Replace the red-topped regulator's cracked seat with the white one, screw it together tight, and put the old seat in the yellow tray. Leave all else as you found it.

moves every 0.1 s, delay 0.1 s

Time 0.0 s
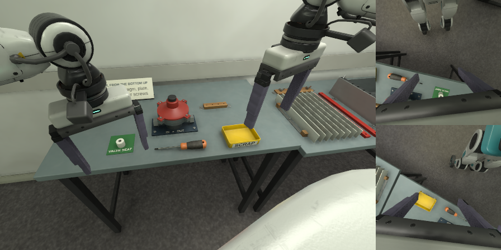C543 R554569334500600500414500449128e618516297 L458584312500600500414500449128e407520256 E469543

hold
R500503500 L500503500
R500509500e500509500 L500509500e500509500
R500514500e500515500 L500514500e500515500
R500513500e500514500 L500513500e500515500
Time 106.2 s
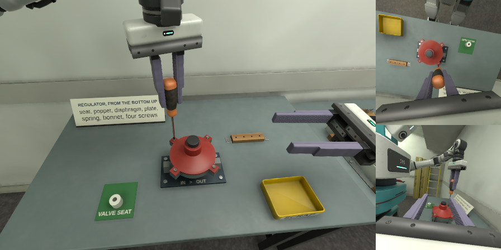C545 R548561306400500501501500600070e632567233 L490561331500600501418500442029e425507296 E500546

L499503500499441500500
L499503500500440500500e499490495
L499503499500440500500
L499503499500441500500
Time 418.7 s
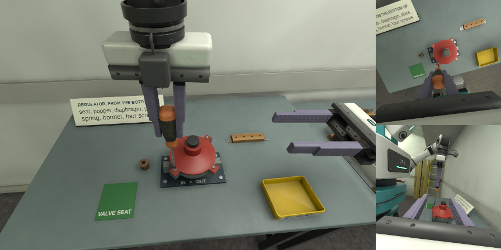C545 R548560306400500500500500600071e631567233 L492560305500600500600500505029e422481279 E500546

L501500499500442500500
L501501500500442500500
L501501500500447501500
L501504500500467501500
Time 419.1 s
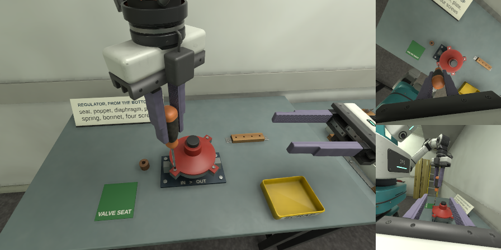C546 R548560306400500500500500600071e631567233 L492560304500600500559500580029e427474271 E500546

L500506500500488500500
L499505500e502499498
hold
L500503500
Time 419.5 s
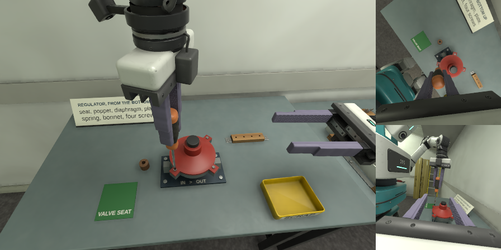C545 R548560307400500500500500600071e632567233 L493561304500600500533500594029e431471269 E500546

hold
L500503500500505500500
L499503500500525500500
L499503500500547500500
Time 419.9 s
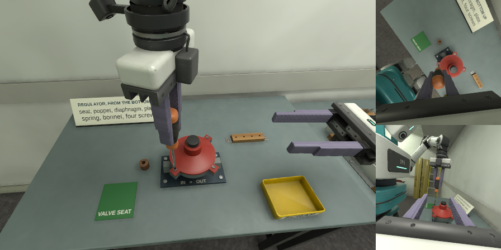C545 R548560307400500500500500600071e631567233 L493561304500600500540500592029e429472270 E500546

L499503501500557500500
L499503501499559500500
L499503501499560500500e487519517
L498503501500560499500
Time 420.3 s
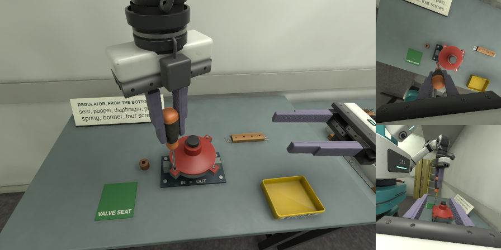C545 R548560307400500500500500600071e631567233 L492561304499600500590501543029e425478276 E500546

L499503501500559499500
L499503502500559500500
L500503502499559500500e494518514
L500503502500559500500
